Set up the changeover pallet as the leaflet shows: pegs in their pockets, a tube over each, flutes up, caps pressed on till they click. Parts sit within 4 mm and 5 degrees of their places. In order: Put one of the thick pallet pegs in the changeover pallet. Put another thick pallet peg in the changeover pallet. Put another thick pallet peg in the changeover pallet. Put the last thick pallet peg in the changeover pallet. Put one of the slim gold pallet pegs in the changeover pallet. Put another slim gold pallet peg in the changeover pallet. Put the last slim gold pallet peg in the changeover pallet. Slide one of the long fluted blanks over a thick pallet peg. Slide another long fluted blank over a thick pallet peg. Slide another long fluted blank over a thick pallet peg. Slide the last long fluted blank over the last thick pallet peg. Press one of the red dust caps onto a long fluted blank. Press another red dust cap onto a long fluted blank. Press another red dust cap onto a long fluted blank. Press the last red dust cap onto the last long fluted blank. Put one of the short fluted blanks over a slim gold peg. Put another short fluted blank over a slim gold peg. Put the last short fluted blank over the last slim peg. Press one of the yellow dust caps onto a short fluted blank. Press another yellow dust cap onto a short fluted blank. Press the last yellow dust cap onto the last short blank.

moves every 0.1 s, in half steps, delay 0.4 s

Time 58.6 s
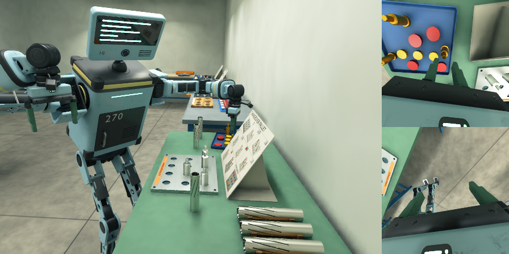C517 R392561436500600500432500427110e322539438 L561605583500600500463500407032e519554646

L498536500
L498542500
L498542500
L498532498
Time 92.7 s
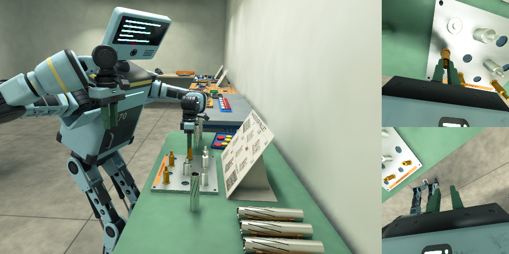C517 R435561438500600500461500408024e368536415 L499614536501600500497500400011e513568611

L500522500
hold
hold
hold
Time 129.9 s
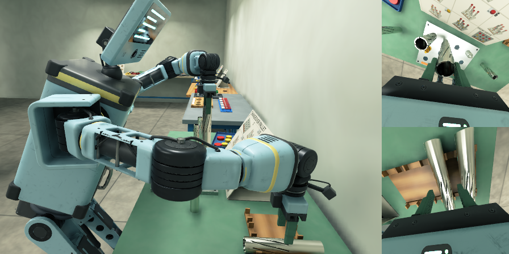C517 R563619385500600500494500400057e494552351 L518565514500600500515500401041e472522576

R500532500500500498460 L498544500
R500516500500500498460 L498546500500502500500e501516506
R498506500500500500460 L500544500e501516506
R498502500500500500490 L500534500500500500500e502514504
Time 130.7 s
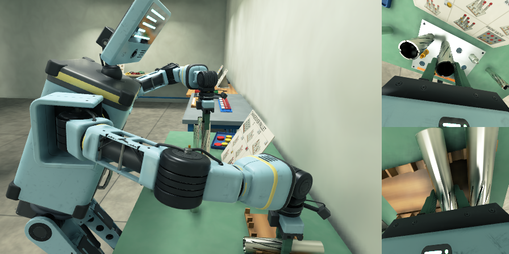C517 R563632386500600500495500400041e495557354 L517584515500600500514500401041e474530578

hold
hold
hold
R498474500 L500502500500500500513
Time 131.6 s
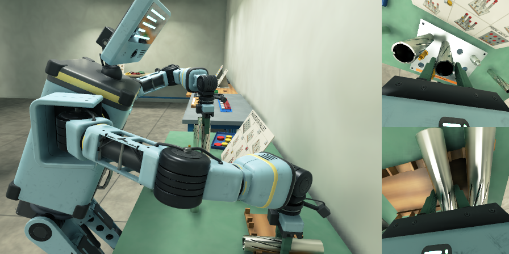C517 R562626386498600501495501400041e495555353 L517586514500600500515500401054e474530578

R452456577517514528500 L495398491e492448481
R452456577517514528500 L488400484500500500509
R450456579517514528500e514494520 L481404472
R450456581516514530500e510494517 L475414461
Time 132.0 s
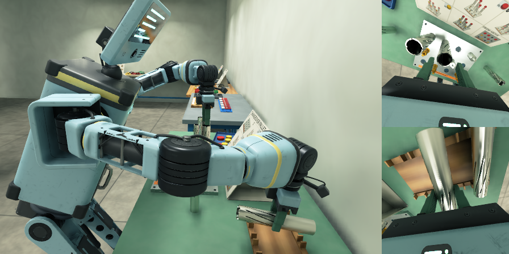C517 R554613399480597512484509402041e497551356 L517568514501600500514499401054e473524577

R452456579516512530500e508498517 L464428447
R454456577517512528500e506504515 L455446436
R454454577517514528500e508504515 L453472436502500500500
R452456579516514530500e508506515 L459498443
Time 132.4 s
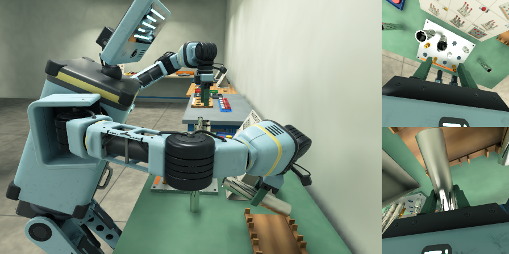C517 R543604417461588526471515406041e499551360 L512547507501600499514499401063e472513571

R452454579516514530500e506508513 L474516465
R454454579516514530500e505510511 L490524487
R456454579517514528500e505512511 L496518498
R456454579517514528500e505514511
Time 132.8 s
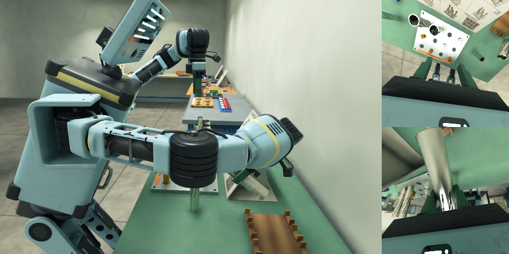C517 R534596431448576539459518411041e501552363 L503542494501600500514500401063e473506562

R456456577516514530500e505516513
R455462575516514530500e505522513
R457468575518514530500e503524510
R459478576516514530500
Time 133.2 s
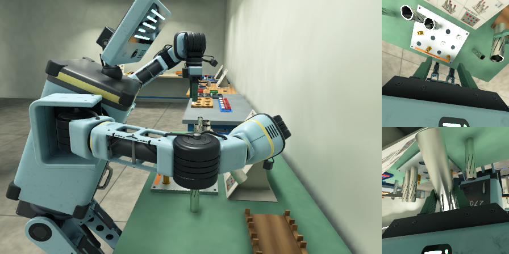C517 R523586451438556555444517419041e502554366 L502546493500600500514500401063e473507562

R461494574516514530500
R461504572517514528500
R461512576517516528500
R458510580517516528500e497552526
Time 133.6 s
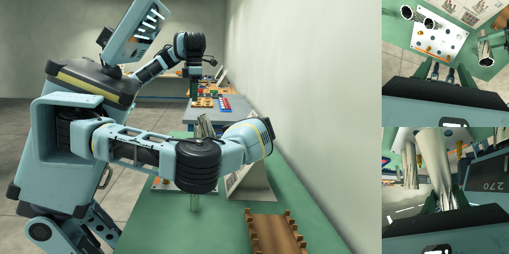C517 R513580468434534567432512427041e503560368 L502546493500600500514500401063e473507562

R458500578515512526500e498544530 L500500500
R461488570511510522500e500536530
R471486553508508515500e499526524
R482486534507506511500e500516516
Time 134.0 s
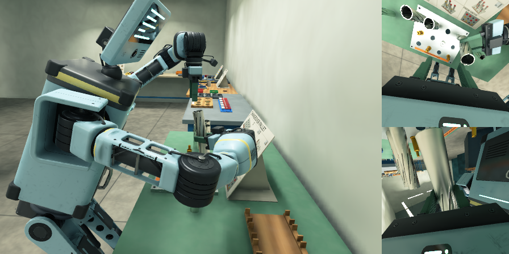C517 R505583482437514576424506435041e503571373 L502545493500600500514500401063e473507562

R492490515
hold
R500496500
hold
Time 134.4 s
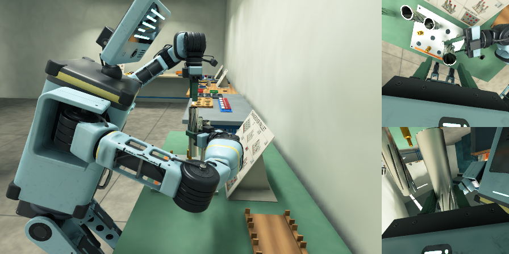C517 R499580494440501580420500440041e503577378 L502545493500600500514500401063e473507562

L500504498
L499518494
L499536492
L499548494
L498552498
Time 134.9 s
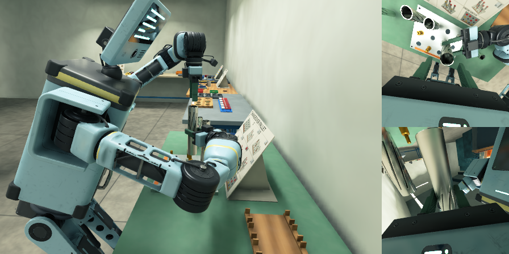C517 R499580495441500580420500441041e503577379 L502546492500600500514500401063e473507562

L498542500
L500528500
L500514500
hold
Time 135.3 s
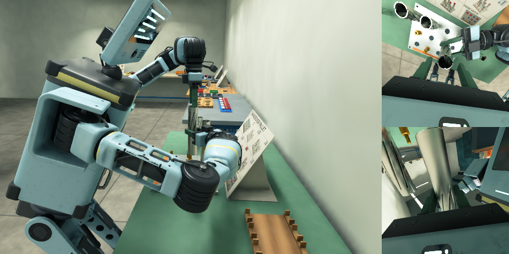C517 R499580495441500580420500441041e503577379 L502555491500600500514500401063e476511562

hold
L498500500500500500460
L500500500500500500460
L500500500500500500460
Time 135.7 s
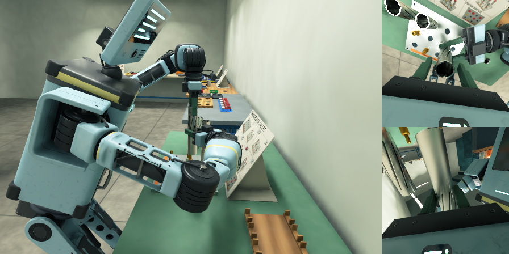C517 R499580495441500580420500441041e503577379 L502559491500600500514500401063e477513563

L500500500500500500460
hold
hold
hold
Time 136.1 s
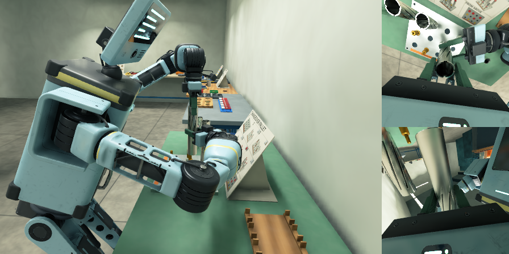C517 R499580495440500580420500440041e503577379 L502559491500600500514500401040e477513563

hold
R500500500500500500524
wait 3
R508500487
R524500467
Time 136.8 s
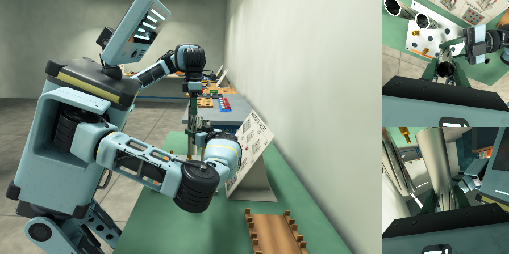C517 R499580495440500580420500440056e503577379 L502560491500600500514500401040e477513563

R541502443498498496500 L496490503
R554504424495496491500 L487482508e485484510
R559504413492492485500 L478492515e484490518
R557506410489488478500 L472512519e489506523
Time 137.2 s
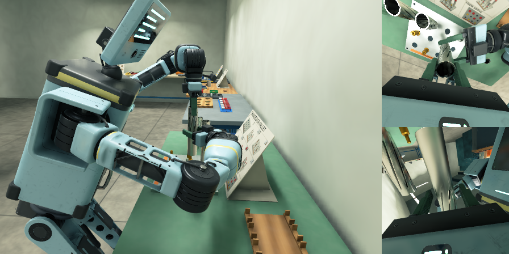C517 R501580491441500580420500441065e502577376 L502560491500600500514500401040e477513563

R559510411487488474500 L478526517e493514523
R559510411485488474500 L489526509500500502500e499512512
R558512406485486472500 L496516502e502506502
R556514408485484472500 Le502504502
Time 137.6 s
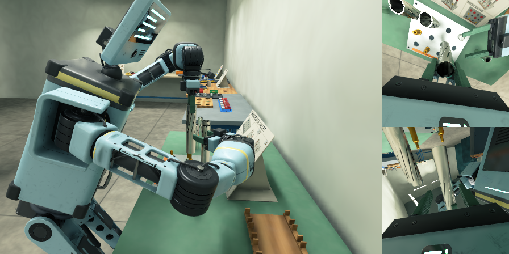C517 R512581475438509578422504437065e501570370 L499559494501600500514500401040e474512567

R556516406484486470500 L500498500
R554520406484486470500
R552522406482484470492e503466504
R550524407482484470500e505466507
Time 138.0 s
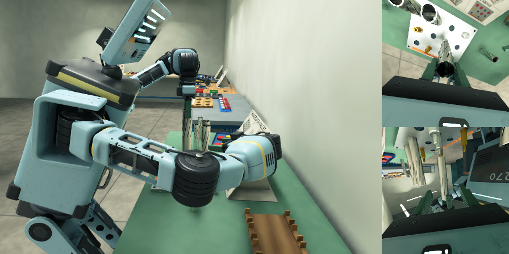C517 R527584452434533568432513428065e502563368 L496564495500600500514500401040e474515569

R547524409484484470500e503472506
R543528413484484470500
R539528414482486468500
R534530416482486468500
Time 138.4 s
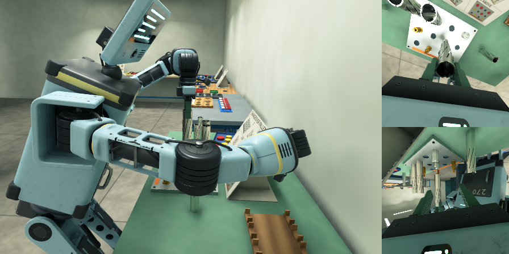C517 R539588431438555555444518419057e503556368 L496564495500600500514500401040e474515569

R532532417482484468500
R530534423482484470500
R525534425484486470500
R521534424484486470500
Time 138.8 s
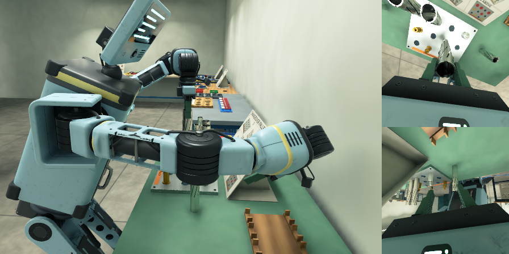C517 R548594412448575541458519411057e503552367 L496564495500600500514500401040e474515569

R521534424484486470500
R523534426484486468500
R523534426482486468500e475492459
R521532424482486470500
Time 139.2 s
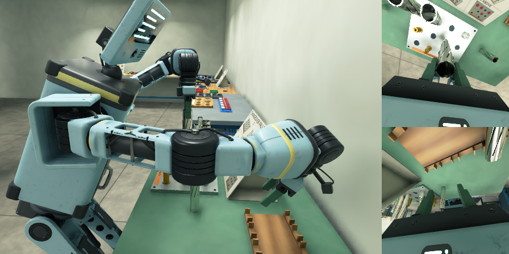C517 R554602395463589525472515405057e500551360 L496564495500600500514500401040e474515569

R521530430483486472500
R520532438487488474500
R516530454489490478500
R509526473492494485500
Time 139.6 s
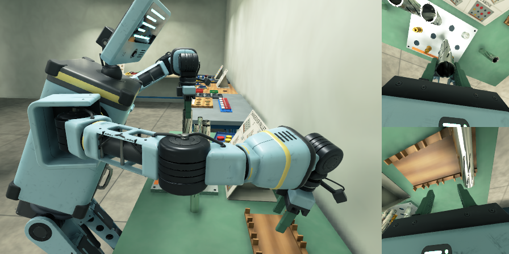C517 R558608380480597512485509402057e494550351 L496564495500600500514500401040e474515569

R504518486495496491500
R500508496
hold
hold
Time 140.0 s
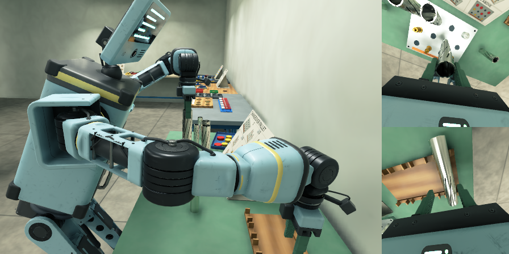C517 R562616367498600501495501400057e489552346 L496564495500600500514500401040e474515569

R498522504 L500514500
R497546508 L500532500498500498500
R497558506 L500538502
R500556502 L500536502e503512504
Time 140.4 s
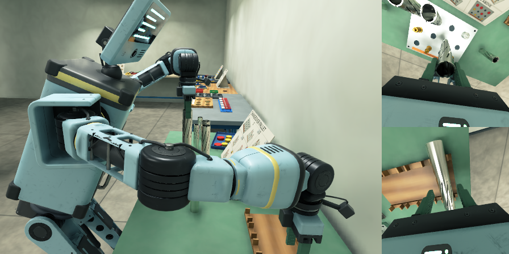C517 R562617367500600500496500400057e489552345 L496564495500600500514500401040e474515569

R500546500 L498540500e504510502
R500532500500500498460 L498542500
R500516500500500498460 L498544500
R500504500500500500460 L500544500
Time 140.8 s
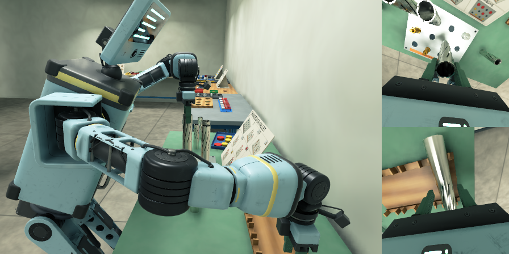C517 R562627368499600500496500400057e490557346 L497572496501600499514499401040e475518570

R500500500500500500460 L500536500
L498522500
hold
L500500500
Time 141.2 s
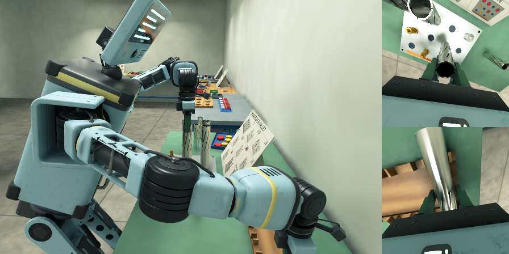C517 R562633368500600500496500400041e490559347 L496582496501600500515499401040e477523570

hold
hold
hold
hold
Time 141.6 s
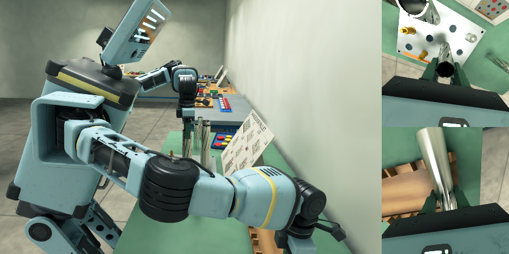C517 R562633368500600500496500400041e490559347 L496587496501600500515499401040e478525570

L500496500
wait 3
R498472500 L500500500500500500513
R498442502502500502500 L500496500
R495422511507506511500 L498472500
R487418523512510520500 L498446502
R480432536513512526500 L500420502
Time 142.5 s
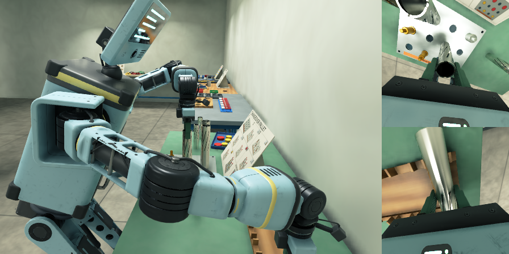C517 R561631368500600500496500400041e489558346 L497587496501600500515499401048e478525570

R474454547515514528500 L502402498
R471472555517514528500 L505394495e482448486
R471478557516514530500 L507396491500500500509
R469482559516512530500 L514398482
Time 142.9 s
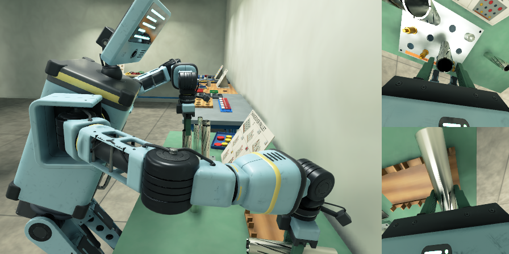C517 R559615373487599508489506401041e492553348 L496575496501600499515499401053e476520570

R468484561516512530500 L526406471
R470486561516514530500 L540430451502500500500
R470484563517514528500 L552462434e527476415
R468482563515514528500 L557490428e529490415
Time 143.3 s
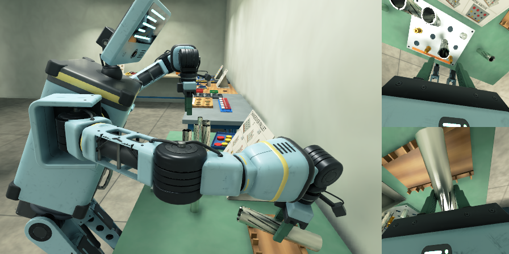C517 R553611383469593520477513404041e496554354 L498555494501600499514499401062e473510566

R465478568516514530500e506510513 L552510436e527502425
R465476574516514530500e505512511 L538522456500498500500
R464474576517514528500e503514506 L521522476
R462472580517514528500e502518504 L509516491
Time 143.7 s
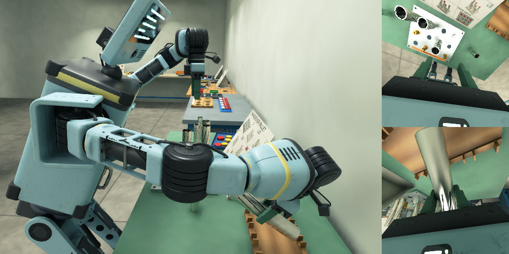C517 R546608397452581535463518409041e498557358 L507541482500600500514500401062e478505549

R461468586516514530500e498518504
R459468588516514530500e500518504
R459466592517514528500e500520504
R460462594517514528500e500520504
